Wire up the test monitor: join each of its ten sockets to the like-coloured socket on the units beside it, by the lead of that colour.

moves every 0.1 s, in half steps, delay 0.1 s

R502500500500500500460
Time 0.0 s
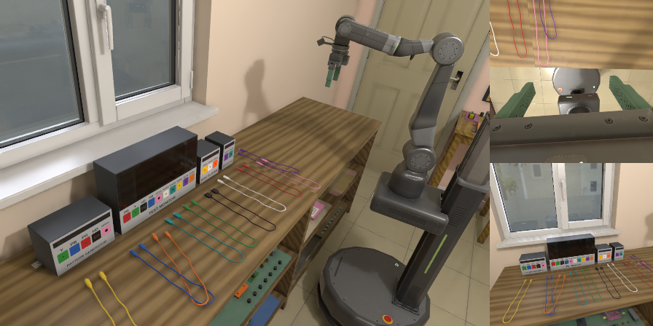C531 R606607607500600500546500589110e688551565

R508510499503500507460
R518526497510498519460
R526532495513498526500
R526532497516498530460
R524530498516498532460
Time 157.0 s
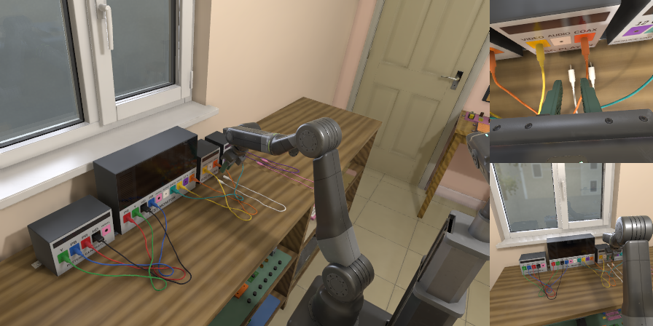C531 R501695553466591525559500580026e565604465

hold
R494500485500498500500
R486502473500496500500
R482502468500494500500
R483500470500494500500
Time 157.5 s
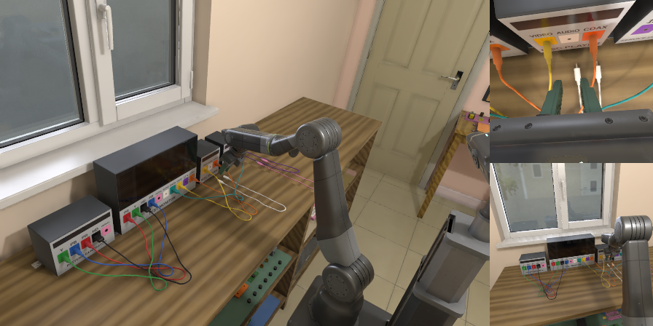C531 R499696550466591525558500581026e565604464

R490498482
R498498492
hold
hold
R513504509
R523512520
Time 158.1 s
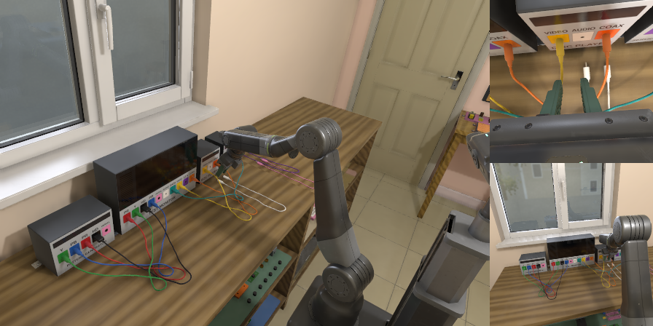C531 R497696546465591524556500583026e565603463

R513528521
R494542516
R485550513
R486546515
R496530516
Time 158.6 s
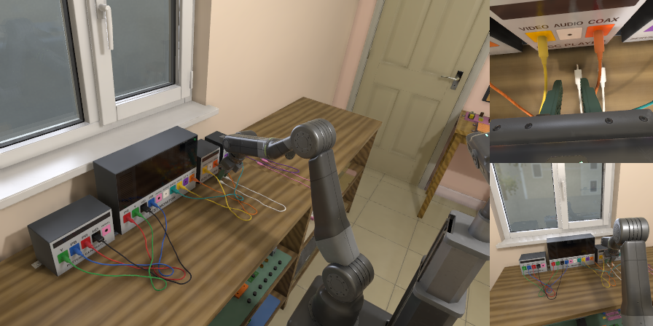C531 R498705552465591524556500583026e561607468

R505514517
R507512510
R503520503
R502516499
hold
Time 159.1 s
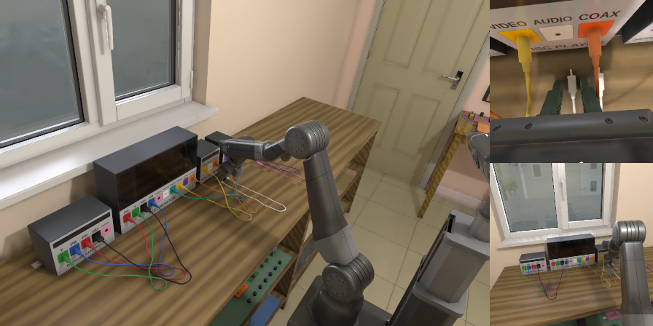C531 R498711555465591524556500583026e559610472

hold
R502498499500500500474
hold
hold
R499498498
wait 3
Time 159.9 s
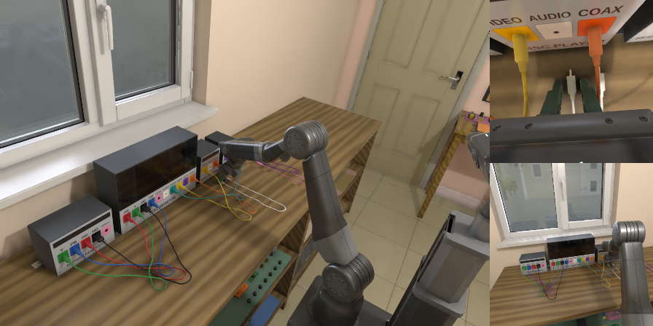C531 R498712555465591524556500583026e559611473

hold
hold
hold
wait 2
R512472490
R522442483
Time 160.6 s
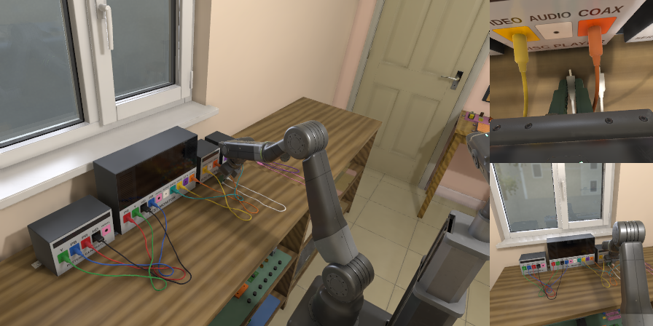C531 R498712555465591524556500583011e559611473

R530420474
R530416468
R517426451
R499444434
R479468416
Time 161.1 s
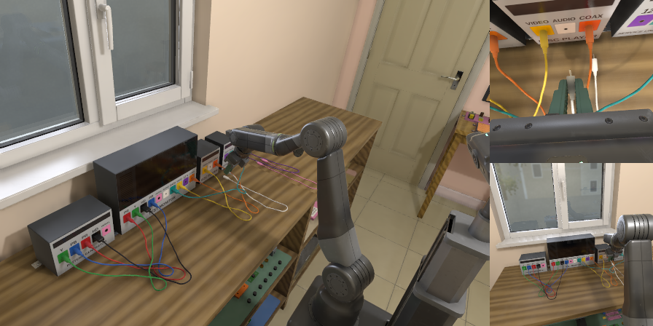C531 R504694547465591524556500583011e569601462

R464486408
R454494407
R448496411
R442498417
R433500424
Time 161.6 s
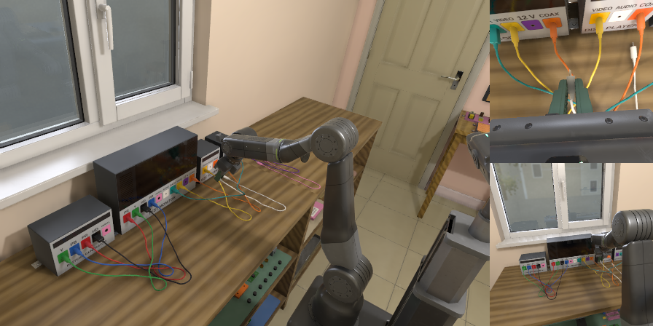C531 R494689524465591524556500583011e571597448

R423500431
R417500437
R414500444
R416502448
R422514461
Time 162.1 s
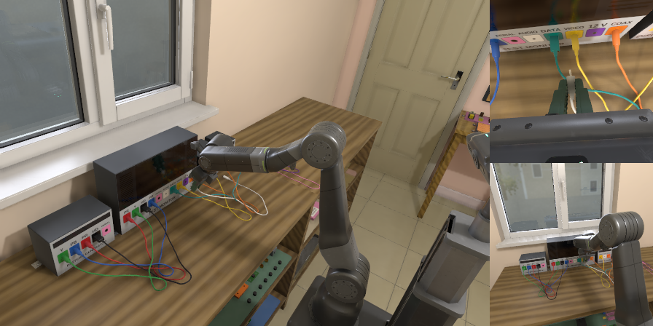C531 R475690507466591524556499583011e562599443

R431524479
R448534499
R466538510
R482526510
hold
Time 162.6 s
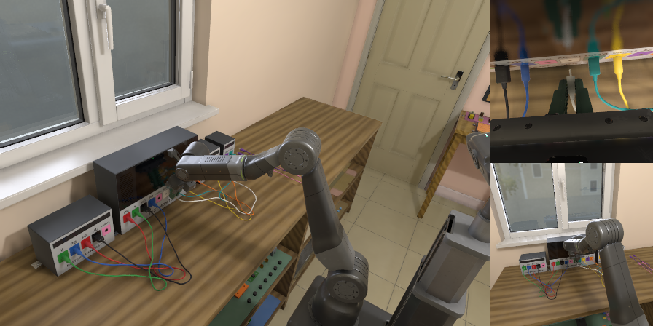C531 R456697502466591524556500583011e548606445

hold
hold
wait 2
R502498501
hold
R502498501
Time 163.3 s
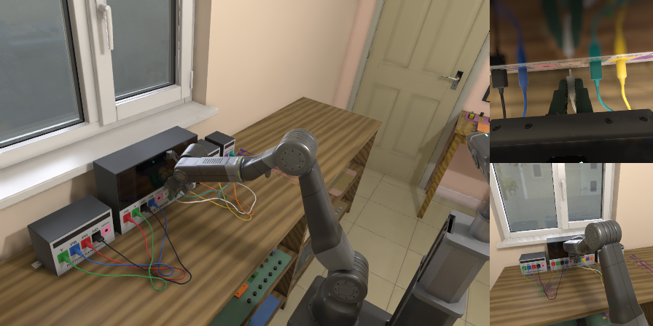C531 R455698502465591524556500583011e547606445

hold
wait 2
R497498503
R492498507
R490500507
R490500507
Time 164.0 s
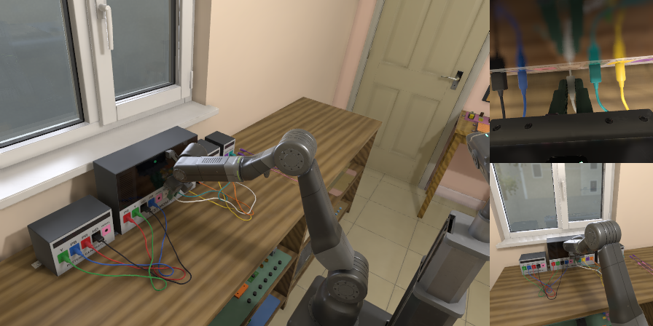C531 R454698503465591524556500583011e546607446

R493498506
hold
hold
R493498504
R488498508
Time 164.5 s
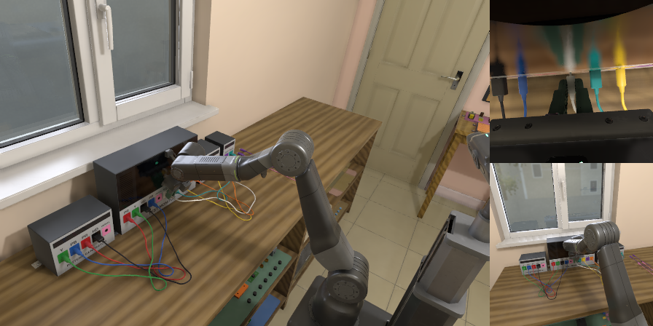C531 R452698504466591523556500583011e545608447

R490498507
hold
hold
R500498500
R504498499
hold
